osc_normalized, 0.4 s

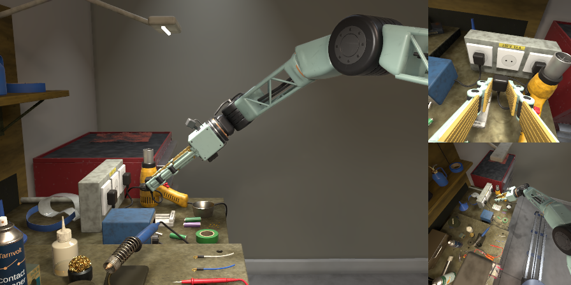R 857 -897 71, 78 5 -63, 4 -100 -2, 34. Camera 694 257 399, -2 -98 -18, -100 2 0

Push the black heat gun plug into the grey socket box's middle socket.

[0.311, -0.084, -0.099, -0.030, -0.150, -0.043, 1.00]
